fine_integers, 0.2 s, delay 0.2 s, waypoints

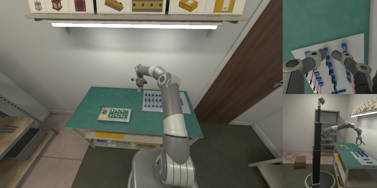R 790 54 164, 8 -4 -100, 89 -45 9, 10, tips 0 -19 175, 30 123 159, 0 14 177, -30 123 159. Base. Head -7 46. Camera 20 146 896, 69 -9 -72, -12 -99 0
78986,5411,16379,26119,15997,749,1032,0,-1933,17531,3034,12295,15865,0,1429,17706,-3034,12312,15850,0,0,0,-1235,7991

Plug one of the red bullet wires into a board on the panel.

82024,1342,17313,25852,16453,632,1372,0,-2004,17502,3034,12349,15772,0,1772,17819,-3034,12544,15619,0,0,12,-1251,7878
